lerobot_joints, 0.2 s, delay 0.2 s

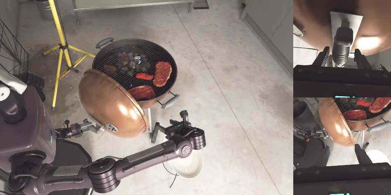R joints 113 18 -134 39 1 95 -89, 649 -107 896, -25 71 -66, 97 23 -11, 62. L joints -50 1 -12 94 19 47 94, 296 193 468, 100 9 2, -2 -1 100, 63. Torso joints 437. Camera 361 -524 1788, 22 53 -82, 96 -27 9
{"right_j1.pos": 113.3, "right_j2.pos": 18.3, "right_j3.pos": -134.1, "right_j4.pos": 38.6, "right_j5.pos": 0.7, "right_j6.pos": 94.7, "right_j7.pos": -88.8, "right_grip.pos": 57, "left_j1.pos": -49.8, "left_j2.pos": 0.6, "left_j3.pos": -12.0, "left_j4.pos": 94.5, "left_j5.pos": 19.3, "left_j6.pos": 46.6, "left_j7.pos": 94.3, "left_grip.pos": 57, "t1.pos": 437.4}

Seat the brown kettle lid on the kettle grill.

{"right_j1.pos": 113.4, "right_j2.pos": 18.3, "right_j3.pos": -134.1, "right_j4.pos": 38.7, "right_j5.pos": 0.7, "right_j6.pos": 94.7, "right_j7.pos": -88.8, "right_grip.pos": 57, "left_j1.pos": -47.4, "left_j2.pos": 0.7, "left_j3.pos": -11.7, "left_j4.pos": 94.6, "left_j5.pos": 18.7, "left_j6.pos": 44.0, "left_j7.pos": 93.8, "left_grip.pos": 21, "t1.pos": 437.4}
